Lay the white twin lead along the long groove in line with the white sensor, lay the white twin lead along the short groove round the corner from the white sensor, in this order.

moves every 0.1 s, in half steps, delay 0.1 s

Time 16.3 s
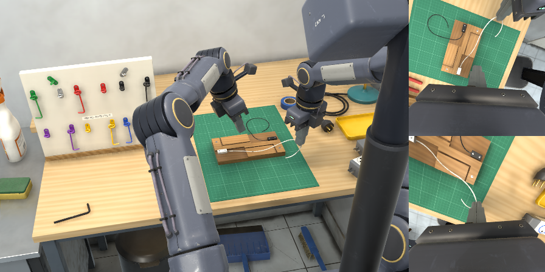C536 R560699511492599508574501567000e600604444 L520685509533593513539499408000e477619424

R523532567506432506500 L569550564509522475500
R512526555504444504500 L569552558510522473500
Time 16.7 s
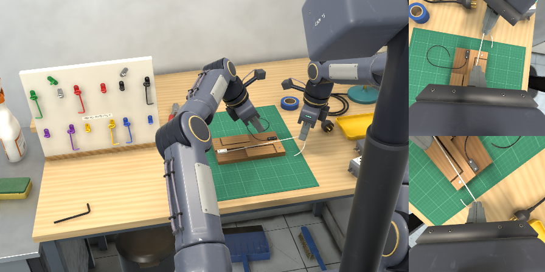C536 R564706525484598505535501594000e605615456 L535696523552585512523499403000e485640438

R501504513501486499500 L535536513504508490500
L525526506
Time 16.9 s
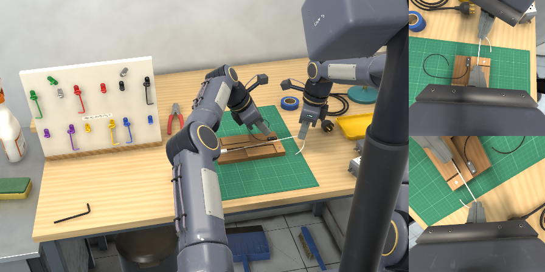C536 R564707528483598504527500596000e605618459 L540701525557582510519499402000e489649442

L513512502501500499500
hold
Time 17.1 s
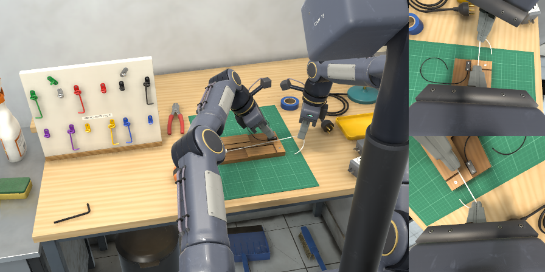C536 R564707528483598504526501596000e605619460 L542704526557581510518500402000e491652443

hold
L499498496
R503498497 L500500494
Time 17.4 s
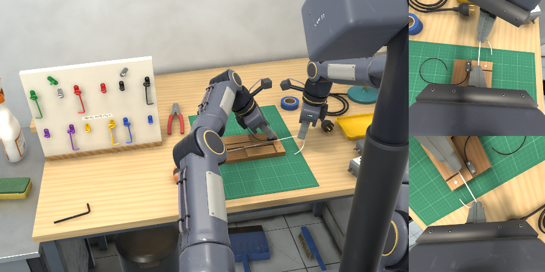C536 R564707528483598504526500596000e605619460 L542704526558581510518500402000e492653443

R504508496 L506510497
R504516496 L510520499
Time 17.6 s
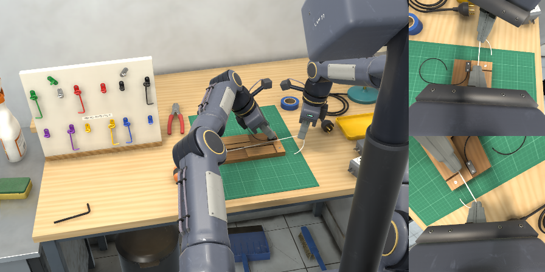C536 R564707528483598504526500596000e605619460 L542704526558581510518500402000e492653443

R504516499 L510522496
R504510499 L504518496
